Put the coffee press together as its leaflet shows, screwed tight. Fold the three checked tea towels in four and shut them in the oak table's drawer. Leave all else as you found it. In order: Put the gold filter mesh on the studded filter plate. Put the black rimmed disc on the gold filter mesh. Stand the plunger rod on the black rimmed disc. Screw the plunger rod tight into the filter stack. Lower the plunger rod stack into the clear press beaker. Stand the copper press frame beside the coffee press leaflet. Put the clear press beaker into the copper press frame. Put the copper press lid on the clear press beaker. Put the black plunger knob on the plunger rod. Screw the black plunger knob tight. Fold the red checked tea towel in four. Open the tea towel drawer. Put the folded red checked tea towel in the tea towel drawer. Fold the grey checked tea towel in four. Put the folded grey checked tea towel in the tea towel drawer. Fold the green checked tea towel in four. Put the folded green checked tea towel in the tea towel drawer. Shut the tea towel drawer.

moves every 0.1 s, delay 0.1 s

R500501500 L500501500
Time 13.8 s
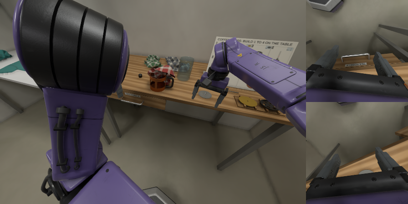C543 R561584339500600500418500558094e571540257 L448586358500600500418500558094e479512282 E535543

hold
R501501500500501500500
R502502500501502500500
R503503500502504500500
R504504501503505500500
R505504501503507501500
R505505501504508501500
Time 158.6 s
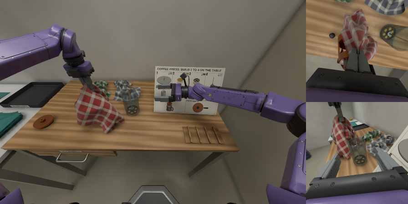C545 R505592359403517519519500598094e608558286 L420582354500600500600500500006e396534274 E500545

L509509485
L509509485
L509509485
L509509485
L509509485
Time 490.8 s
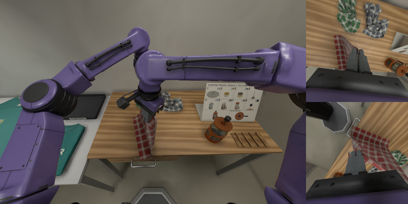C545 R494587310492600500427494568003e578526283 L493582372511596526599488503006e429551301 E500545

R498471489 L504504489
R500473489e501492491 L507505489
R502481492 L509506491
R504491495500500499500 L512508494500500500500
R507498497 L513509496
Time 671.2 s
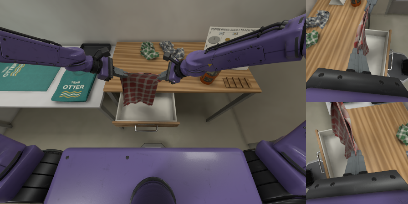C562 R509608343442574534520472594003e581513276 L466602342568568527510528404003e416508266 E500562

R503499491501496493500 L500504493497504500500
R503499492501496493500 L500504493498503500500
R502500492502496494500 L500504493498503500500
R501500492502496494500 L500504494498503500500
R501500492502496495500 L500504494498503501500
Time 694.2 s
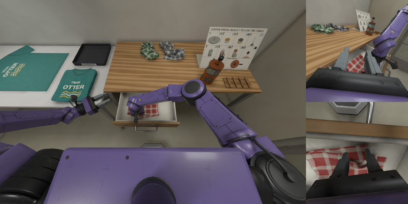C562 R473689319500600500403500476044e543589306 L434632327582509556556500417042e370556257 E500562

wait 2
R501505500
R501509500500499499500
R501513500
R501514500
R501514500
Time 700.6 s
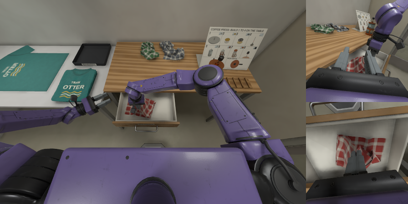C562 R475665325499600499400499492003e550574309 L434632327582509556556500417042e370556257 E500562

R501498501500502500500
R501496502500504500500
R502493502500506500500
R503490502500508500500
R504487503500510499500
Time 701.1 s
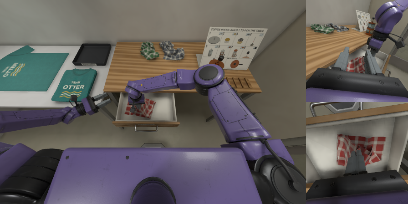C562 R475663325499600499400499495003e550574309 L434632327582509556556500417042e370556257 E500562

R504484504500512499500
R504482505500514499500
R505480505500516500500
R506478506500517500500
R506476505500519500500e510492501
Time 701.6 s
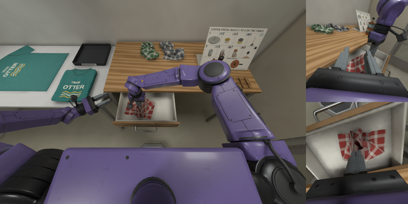C562 R477656327500600499401500514003e553570310 L434632327582509556556500417042e370556257 E500562

R506474506500520500500e511489500
R506473506500522500500e510489500
R507473506500522500500
R507472506500523499500
R507472506500524499500
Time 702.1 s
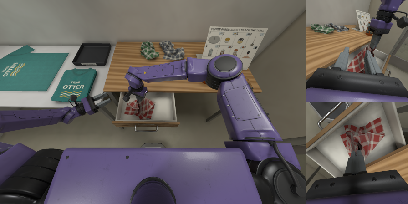C562 R480644330499600500410500543003e557564310 L434632327582509556556500417042e370555257 E500562

R506471506500524499500
R506471505500524500500
R506471504500524500500
R506472504500525500500
R506472504500525501500
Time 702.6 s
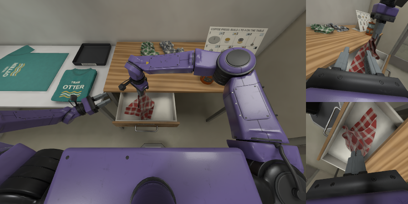C562 R482632332500600500430500572003e561558309 L434632327582509556556500417042e370555257 E500562

R505473504500525501500
R505473504500524502500
R505474504499524502500
R505473504499524502500
R505474503499525502500
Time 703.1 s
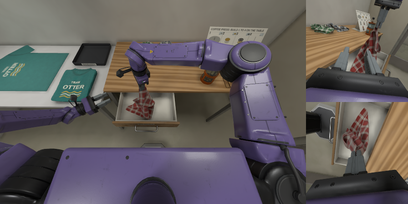C562 R484619334498600500461499592003e565553308 L434632327582509556556500417042e370555257 E500562

R504474503500525502500
R504474502500524502500
R504475503500524502500
R504475503500524502500
R505476503500525501500
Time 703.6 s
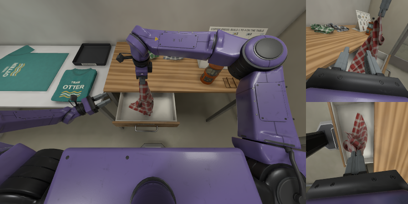C562 R486608335494600501497499600003e568549306 L434632327582509556556500417042e370555257 E500562

R504476502500525501500
R504476502499525502500
R504476502500524502500
R504477502500524502500
R504477502501524501500
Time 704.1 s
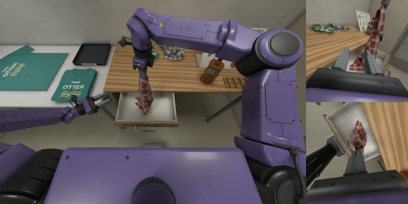C562 R488597336492600503534500594002e571544305 L434632327582509556556500417042e370555257 E500562

R503478502502524501500
R503478503502524501500
R503478503502525502500
R504478503502525502500
R504478502503524502500
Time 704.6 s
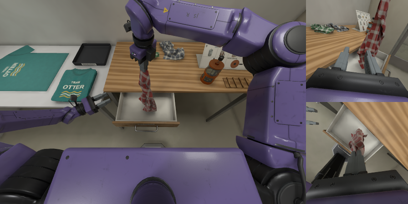C562 R489587337492599508565499576002e572540302 L434632327582509556556500417042e370555257 E500562

R504479502503524501500
R503479501503523501500
R503480501502523501500
R503481501502522501500
R503483502502522501500
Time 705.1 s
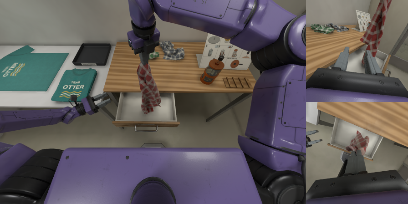C562 R491577338494599514588499548002e572535300 L434632327582509556556500417042e370555257 E500562

R503484502502520501500
R503485501502519501500
R502487501501517501500
R502488501502516501500
R502490501501514501500
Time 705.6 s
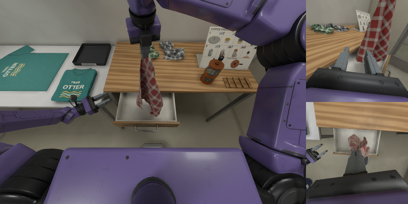C562 R492570339497598519598499520002e570531297 L434632327582509556556500417042e370555257 E500562

R502491500501512501500
R501493500501510500500
R501494500501508500500
R501496500501506500500
hold
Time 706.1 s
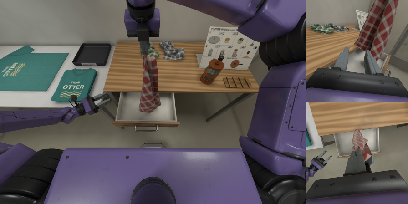C562 R493566339500598521600500503002e569529296 L434632327582509556556500417042e370555257 E500562

R501500500500502500500
hold
hold
hold
hold
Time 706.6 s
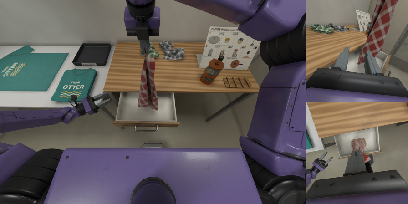C562 R493565339500598521600500499002e569528296 L434632327582509556556500417042e370555257 E500562

R500500499
hold
hold
R500501500
hold
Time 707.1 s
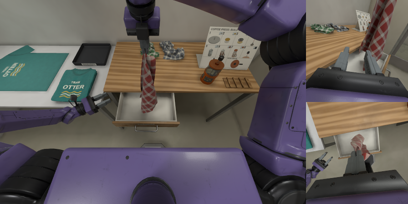C562 R493565339500598521600500499002e569528296 L434632327582509556556500417042e370555257 E500562

hold
hold
hold
hold
hold
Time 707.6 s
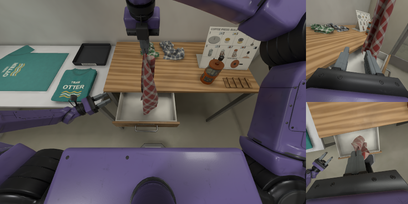C562 R493565339500598521600500499002e569528296 L434632327582509556556500417042e370555257 E500562

hold
hold
hold
hold
hold
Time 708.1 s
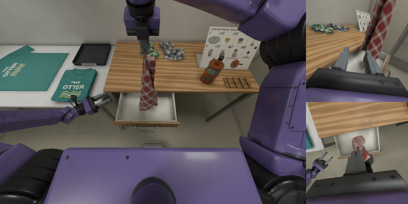C562 R493565339500598521600500499002e569528296 L434632327582509556556500417042e370555257 E500562

hold
hold
hold
hold
hold
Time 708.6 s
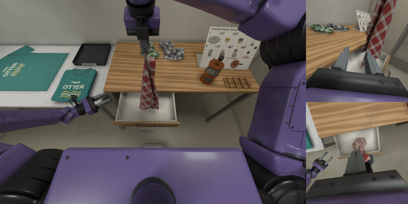C562 R493565339500598521600500499002e569528296 L434632327582509556556500417042e370555257 E500562

hold
hold
hold
hold
hold
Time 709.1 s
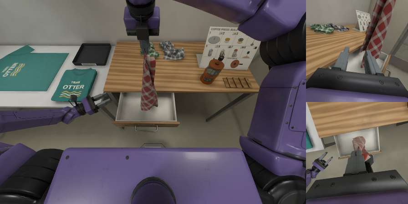C562 R493565339500598521600500499002e569528296 L434632327582509556556500417042e370555257 E500562

hold
hold
hold
hold
hold
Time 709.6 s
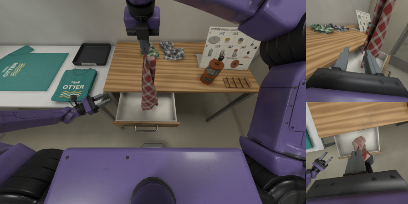C562 R493565339500598521600500499002e569528296 L434632327582509556556500417042e370555257 E500562

hold
hold
hold
hold
hold
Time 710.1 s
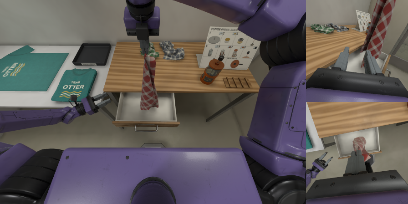C562 R493565339500598521600500499002e569528296 L434632327582509556556500417042e370555257 E500562

hold
hold
hold
hold
hold
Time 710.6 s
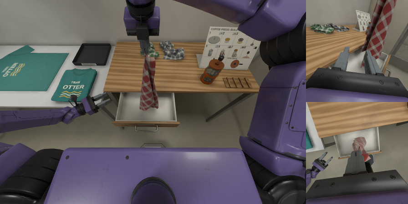C562 R493565339500598521600500499002e569528296 L434632327582509556556500417042e370555257 E500562

hold
hold
hold
hold
hold
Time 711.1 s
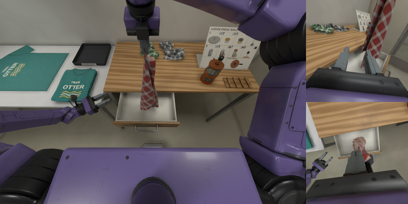C562 R493565339500598521600500499002e569528296 L434632327582509556556500417042e370555257 E500562

hold
hold
hold
hold
hold
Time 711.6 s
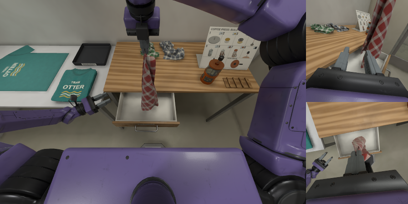C562 R493565339500598521600500499002e569528296 L434632327582509556556500417042e370555257 E500562

hold
hold
hold
hold
hold
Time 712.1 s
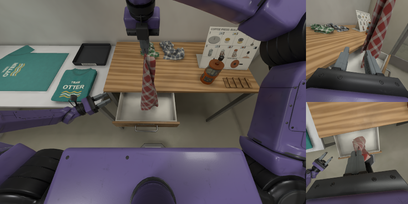C562 R493565339500598521600500499002e569528296 L434632327582509556556500417042e370555257 E500562

hold
hold
hold
hold
hold
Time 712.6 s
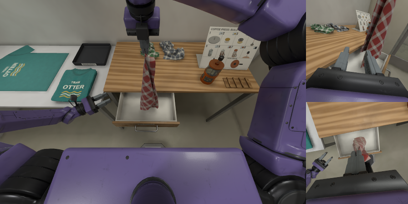C562 R493565339500598521600500499002e569528296 L434632327582509556556500417042e370555257 E500562

hold
hold
hold
R500501500500501501500
R500501500500503501500
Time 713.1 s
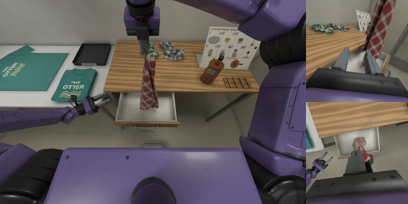C562 R493565339500598521600500499002e569528296 L434632327582509556556500417042e370555257 E500562

R501500500500505500500
R501500499499507500500
R501500499499510500500
R500501499499512501500
R501500500499515500500
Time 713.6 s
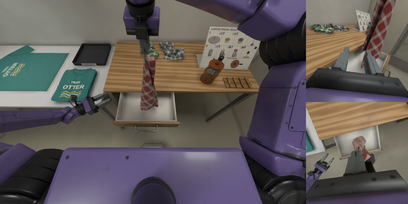C562 R493565339501598520600501491002e568528296 L434632327582509556556500417042e370555257 E500562

R501500500499516500500
R501500500498519500500
R501500500498520501500
R501500500498521501500
R501500500499522501500
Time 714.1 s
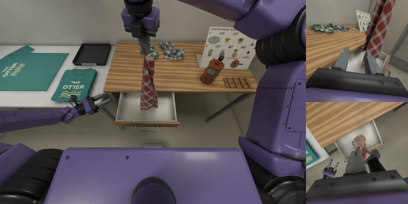C562 R493565339505598517594501467002e565528295 L434632327582509556556500417042e370555257 E500562

R501500500498523501500
R501500499498524501500
R501500499498523501500
R500501499498523501500
R500500500498523502500
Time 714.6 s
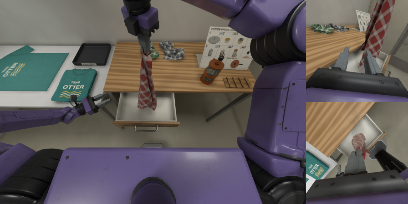C562 R494564339509599512578501437002e562527295 L434632327582509556556500417042e370555257 E500562

R500500500498524503500
R500500500499524503500
R500500499499523504500
R500500499499523504500
R500500499498523504500
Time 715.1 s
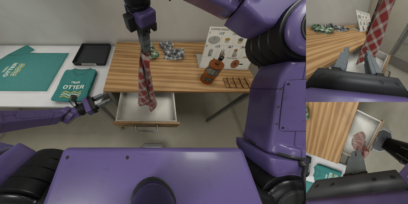C562 R493564339508599507551502414002e561528296 L434632327582509556556500417042e370555257 E500562

R500500500498522504500
R499500500498521503500
R499500500499520503500
R499500500499518503500
R500500500499516503500
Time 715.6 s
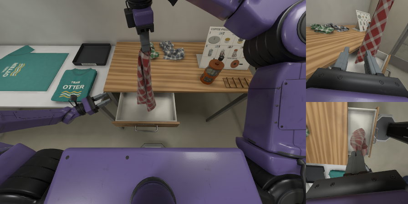C562 R493564339504600502521501402002e562530297 L434632327582509556556500417042e370555257 E500562

R500500500499514503500
R500500500499512502500
R500500500499510502500
R500501500500508501500
R500501500500505501500
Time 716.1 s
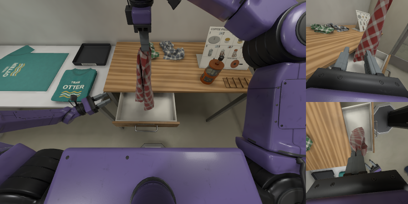C562 R493563339501600501501501400002e563531298 L434632327582509556556500417042e370555257 E500562

hold
hold
hold
hold
hold
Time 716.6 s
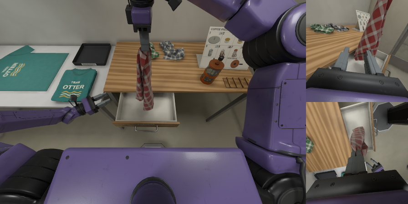C562 R493563339500600500496500400002e563532298 L434632327582509556556500417042e370555257 E500562

hold
hold
hold
hold
hold
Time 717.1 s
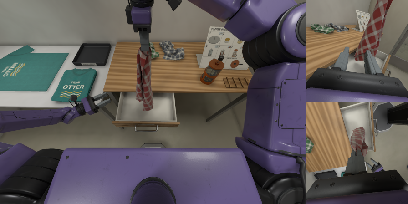C562 R493563339500600500496500400002e563532298 L434632327582509556556500417042e370555257 E500562

hold
hold
hold
hold
hold
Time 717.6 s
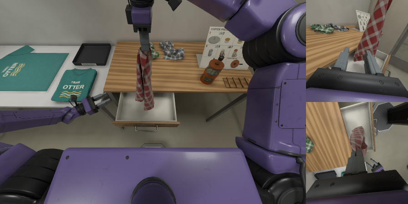C562 R493563339500600500496500400002e563532298 L434632327582509556556500417042e370555257 E500562

hold
hold
hold
hold
hold
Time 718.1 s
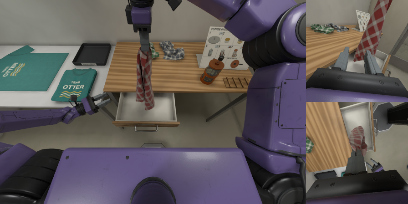C562 R493563339500600500496500400002e563532298 L434632327582509556556500417042e370555257 E500562

hold
hold
hold
hold
hold
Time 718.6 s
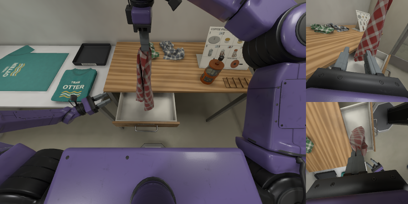C562 R493563339500600500496500400002e563532298 L434632327582509556556500417042e370555257 E500562

hold
hold
hold
hold
hold
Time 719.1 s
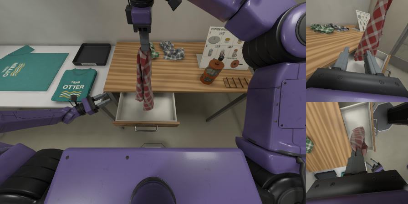C562 R493563339500600500496500400002e563532298 L434632327582509556556500417042e370555257 E500562

hold
R501500500500500499500
R502500500500499497500
R504500500500498495500
R505500501501497492500
R507500501501495489500
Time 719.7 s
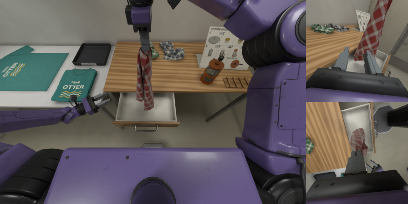C562 R494563339504600500497500400002e562531298 L434632327582509556556500417042e370555257 E500562

R509500502501494486500
R511500502501492484500
R512499502502492483500
R513499502502491481500
R514498503502491480500
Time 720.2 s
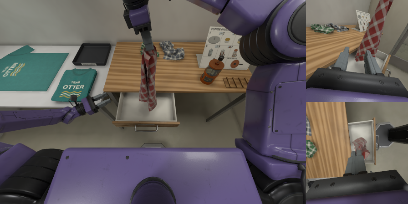C562 R498563340525597504508502400002e555526294 L434632327582509556556500417042e370555257 E500562

R515498504502490479500
R514497504503490480500
R514497504505489481500
R514497505506488481500
R515497505507487482500
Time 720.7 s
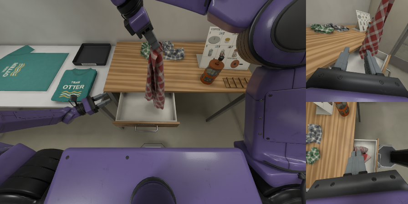C562 R504562342551585513523502403002e546521287 L434632327582509556556500417042e370555257 E500562

R514497506507487482500
R513497505507488483500
R512497505507489483500
R512497505506490485500
R510497504505490486500
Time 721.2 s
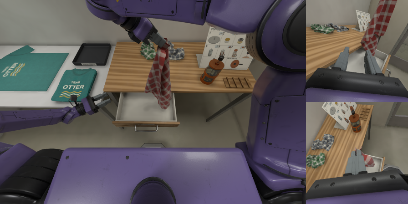C562 R510560344567567532541503409002e544517283 L434632327582509556556500417042e370555257 E500562

R509498504504491488500
R507498503504493490500
R506499502503495493500
R504499501502497496500
R502500501501498498500
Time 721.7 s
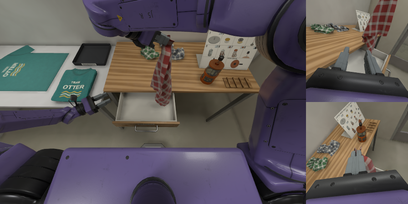C562 R513559345572554543551500414002e545515280 L434632327582509556556500417042e370555257 E500562

hold
hold
hold
hold
hold
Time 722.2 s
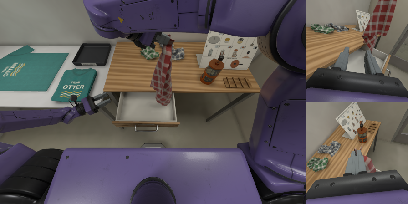C562 R513559346572553544552500415002e545515280 L434632327582509556556500417042e370555257 E500562

hold
hold
hold
hold
hold
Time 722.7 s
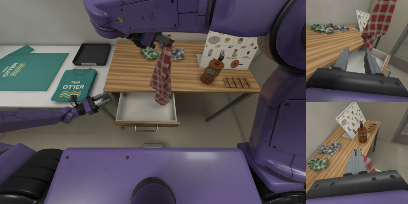C562 R513559346572553544552500414002e545515280 L434632327582509556556500417042e370555257 E500562

hold
hold
hold
hold
hold
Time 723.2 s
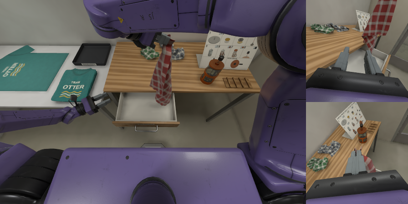C562 R513559346572553544552500414002e545515280 L434632327582509556556500417042e370555257 E500562

hold
hold
hold
hold
hold
hold
